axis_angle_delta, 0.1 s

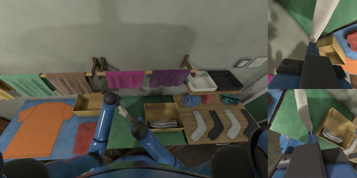R 350 -35 1026, 45 0 -89, 57 -77 29, 2. L 522 108 1027, 45 0 -89, -57 77 -29, 2. Base. Head -3 52. Camera 105 -4 1704, 62 -3 -78, -5 -100 0

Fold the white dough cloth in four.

right position: -1.0 1.3 -1.6; rotation: 0.05 1.00 0.00 2.0; gripper: 0.0
left position: -1.0 1.3 -1.6; rotation: 0.05 1.00 0.00 2.0; gripper: 0.0
base: 0.0 0.0 0.0
